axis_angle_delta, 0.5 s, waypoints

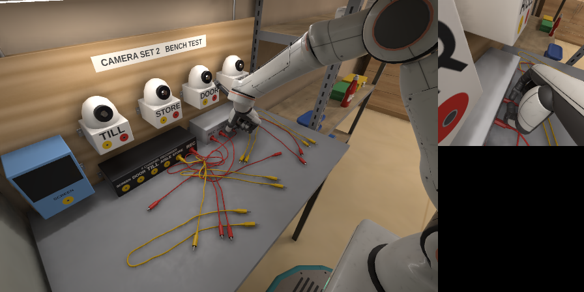R 739 -182 818, 38 15 -91, 3 -99 -15, 0, tips 23 52 154, 26 78 157, 9 64 89, -14 61 79, -32 59 72. Base. Camera 240 401 1344, 55 -55 -63, -71 -71 0

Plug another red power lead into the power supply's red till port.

position: -1.4 -0.4 1.2; rotation: -0.21 0.73 0.65 1.9; gripper: 0.3; thumb: 0.0 -0.3 0.0; index: 0.0 0.4 0.0; middle: 0.0 0.0 0.0; ring: 0.0 0.0 0.0; little: 0.0 0.0 0.0
base: 0.0 0.0 0.0
